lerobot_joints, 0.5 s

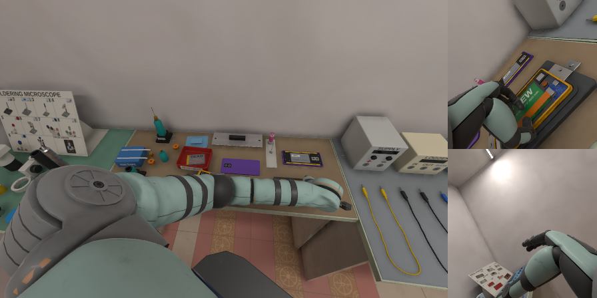R joints -35 14 -3 112 43 52 19, 297 -394 159, 100 5 8, 2 -93 36, 81, tips 13 -10 103, 18 89 104, 3 90 105. L joints 46 6 -53 69 32 -104 121, 514 21 22, 0 0 -100, -88 -48 0, 7, tips 15 -25 91, 15 -53 92, 6 -36 57. Torso joints 283. Base. Head 37 45. Camera 99 48 658, 50 42 -76, 60 -80 -5
{"right_j1.pos": -34.8, "right_j2.pos": 13.8, "right_j3.pos": -2.9, "right_j4.pos": 112.1, "right_j5.pos": 42.8, "right_j6.pos": 52.2, "right_j7.pos": 19.0, "right_grip.pos": 100, "right_thumb_x.pos": 12.6, "right_thumb_y.pos": -10.3, "right_thumb_z.pos": 103.3, "right_index_x.pos": 17.8, "right_index_y.pos": 89.0, "right_index_z.pos": 104.3, "right_middle_x.pos": 3.4, "right_middle_y.pos": 89.6, "right_middle_z.pos": 105.3, "left_j1.pos": 46.1, "left_j2.pos": 6.0, "left_j3.pos": -52.9, "left_j4.pos": 68.9, "left_j5.pos": 32.1, "left_j6.pos": -104.3, "left_j7.pos": 120.6, "left_grip.pos": 9, "left_thumb_x.pos": 14.5, "left_thumb_y.pos": -24.7, "left_thumb_z.pos": 90.6, "left_index_x.pos": 14.8, "left_index_y.pos": -52.7, "left_index_z.pos": 91.8, "left_middle_x.pos": 5.7, "left_middle_y.pos": -36.2, "left_middle_z.pos": 57.4, "t1.pos": 283.3, "forward.pos": 0.0, "left.pos": 0.0, "turn_left.pos": 0.0, "pan.pos": 37.0, "tilt.pos": 45.5}

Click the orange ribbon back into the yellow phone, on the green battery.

{"right_j1.pos": -34.7, "right_j2.pos": 13.8, "right_j3.pos": -2.8, "right_j4.pos": 112.1, "right_j5.pos": 42.8, "right_j6.pos": 52.2, "right_j7.pos": 19.0, "right_grip.pos": 100, "right_thumb_x.pos": 12.6, "right_thumb_y.pos": -10.3, "right_thumb_z.pos": 103.3, "right_index_x.pos": 17.8, "right_index_y.pos": 89.0, "right_index_z.pos": 104.3, "right_middle_x.pos": 3.4, "right_middle_y.pos": 89.6, "right_middle_z.pos": 105.3, "left_j1.pos": 46.7, "left_j2.pos": 5.1, "left_j3.pos": -53.0, "left_j4.pos": 67.5, "left_j5.pos": 31.9, "left_j6.pos": -103.8, "left_j7.pos": 120.6, "left_grip.pos": 0, "left_thumb_x.pos": 14.6, "left_thumb_y.pos": -29.9, "left_thumb_z.pos": 90.7, "left_index_x.pos": 15.8, "left_index_y.pos": -47.7, "left_index_z.pos": 91.8, "left_middle_x.pos": 5.2, "left_middle_y.pos": -36.2, "left_middle_z.pos": 61.9, "t1.pos": 283.3, "forward.pos": -0.1, "left.pos": 0.1, "turn_left.pos": 0.0, "pan.pos": 36.9, "tilt.pos": 45.5}
